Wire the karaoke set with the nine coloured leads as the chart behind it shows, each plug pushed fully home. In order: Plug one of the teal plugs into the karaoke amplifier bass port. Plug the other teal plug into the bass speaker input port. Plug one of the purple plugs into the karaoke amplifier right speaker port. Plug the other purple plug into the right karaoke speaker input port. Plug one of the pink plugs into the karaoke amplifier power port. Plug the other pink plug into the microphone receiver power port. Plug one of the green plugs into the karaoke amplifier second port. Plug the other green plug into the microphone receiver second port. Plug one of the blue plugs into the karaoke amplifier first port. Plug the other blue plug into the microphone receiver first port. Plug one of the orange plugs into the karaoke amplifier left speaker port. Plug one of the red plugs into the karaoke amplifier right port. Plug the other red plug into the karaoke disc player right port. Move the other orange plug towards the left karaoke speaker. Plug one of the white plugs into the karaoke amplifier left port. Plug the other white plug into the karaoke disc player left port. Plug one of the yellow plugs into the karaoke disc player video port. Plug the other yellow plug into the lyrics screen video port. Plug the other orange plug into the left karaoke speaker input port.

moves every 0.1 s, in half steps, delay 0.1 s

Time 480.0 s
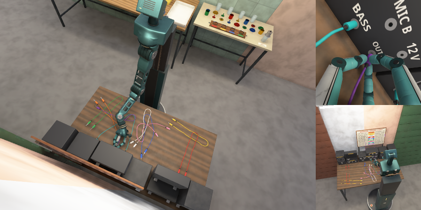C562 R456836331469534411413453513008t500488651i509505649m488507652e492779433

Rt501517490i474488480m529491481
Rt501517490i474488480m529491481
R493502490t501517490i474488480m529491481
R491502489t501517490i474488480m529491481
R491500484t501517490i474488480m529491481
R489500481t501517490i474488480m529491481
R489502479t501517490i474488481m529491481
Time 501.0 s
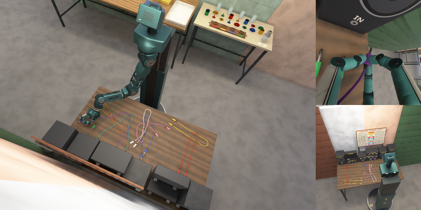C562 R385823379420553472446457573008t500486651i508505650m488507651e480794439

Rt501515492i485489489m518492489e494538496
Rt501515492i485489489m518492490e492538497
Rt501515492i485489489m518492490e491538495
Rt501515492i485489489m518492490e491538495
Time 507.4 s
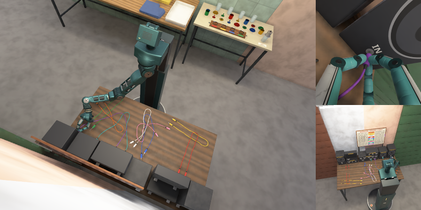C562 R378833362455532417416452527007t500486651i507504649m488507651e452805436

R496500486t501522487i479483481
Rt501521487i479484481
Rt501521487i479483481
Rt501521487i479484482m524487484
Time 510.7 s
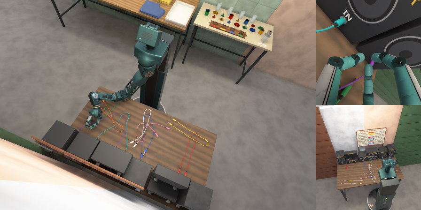C562 R402819365458547422413456521019t500482652i515509652m484509652e465814436

R539500483508498494500
R519500489
hold
R500500500500500500500
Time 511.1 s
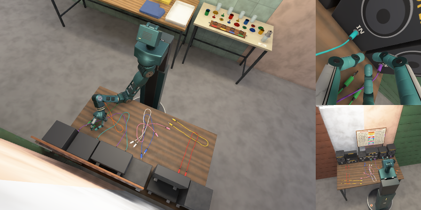C562 R410819361460553425411458518021t500482653i516509653m484509652e468815434

hold
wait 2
Re503496501
R499502498e505490502
Re508486503
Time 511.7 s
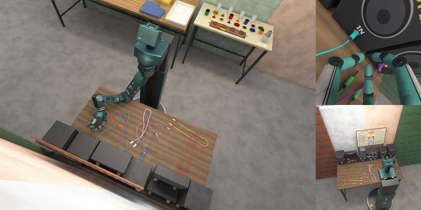C562 R410819361460553425411458518021t500482653i516509653m484509652e469814434

Re509484505
Re511482506
Re511478506
Re514474507
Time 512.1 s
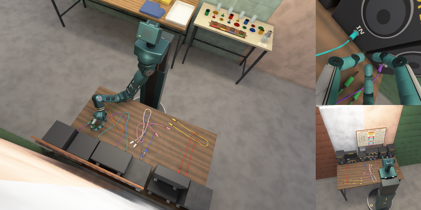C562 R410819361460553425411458518021t500482653i516509653m484509652e471810435

Re514470507
Re514468507
Re514466507
Re511464506
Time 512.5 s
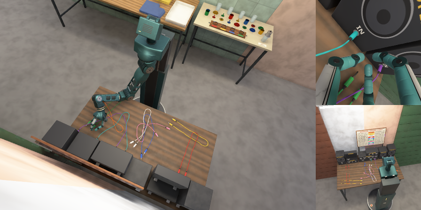C562 R410819361460553425411458518021t500482653i516509653m484509652e473805436

Re511464506
Re511464506
Re509464505
Re508464503
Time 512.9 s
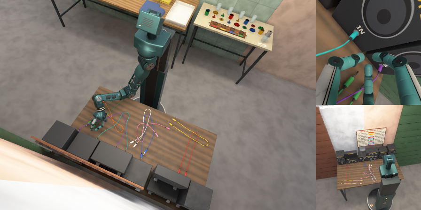C562 R410819361460553425411458518021t500482653i516509653m484509652e475797437

Re508464503
Re506462504
Re505462502
Re505462502
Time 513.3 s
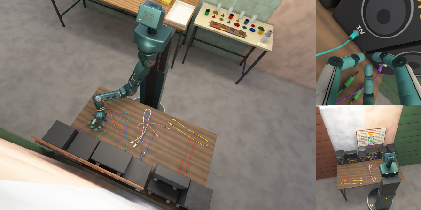C562 R410819361460553425411458518021t500482653i516509653m484509652e476789438

Re503462501
Re503464501
R501498502e501470502
Re500478500
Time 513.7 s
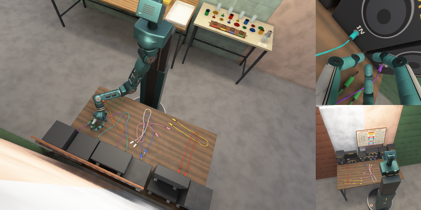C562 R410819361460553425411458518021t500482653i516509653m484509652e477779438

Re500482500
hold
hold
hold
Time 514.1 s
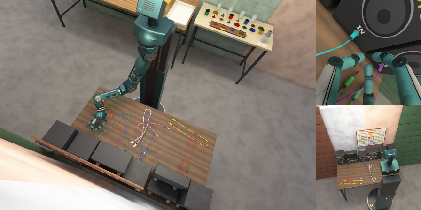C562 R410819361460553425411458518021t500482653i516509653m484509652e477777438

hold
R504498500
R522500501500494500500
R547502503500486500500
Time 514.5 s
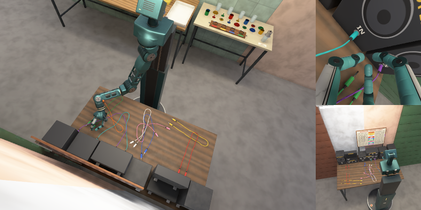C562 R412819362461553425411458516021t500482653i516509653m484509652e478778438

R572504506500478500500
R591506508500474500500
R599508507502472499500
R601508506502470499500
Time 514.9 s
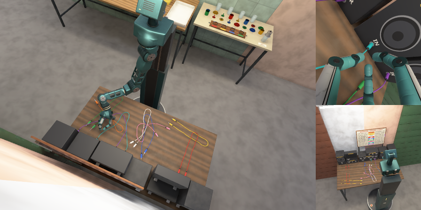C562 R428820363473553420409458502021t500482653i516509653m484509652e484780441

R597508508500470500500
R597508508500470500500
R597508508500470500500
R599508507500470500500
